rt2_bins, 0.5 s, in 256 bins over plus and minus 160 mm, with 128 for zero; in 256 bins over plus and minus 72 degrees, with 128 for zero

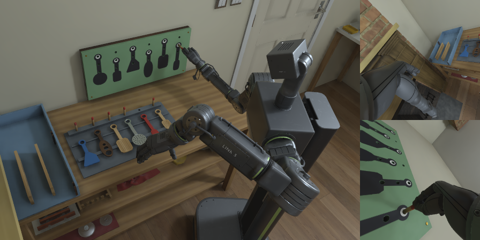R 375 -718 254, 52 -86 5, 53 36 77, 0, tips 13 39 103, 21 43 106, 5 44 105, -8 35 51, -18 34 46. L 502 294 547, 0 0 -100, -100 0 0, 81, tips 13 10 103, 18 -89 104, 3 -90 105, -11 -90 102, -24 -88 86. Base. Camera 511 854 1276, -7 -70 -71, -99 0 10

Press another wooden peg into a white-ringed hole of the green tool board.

0 136 206 104 160 147 131 248 127 116 130 129 138 129 128 137 129 128 127 130 128 127 130 129 127 128 128 128 128 0 128 128 128 128 128 128 128 128 128 128 128 128 128 128 128 128 127 128
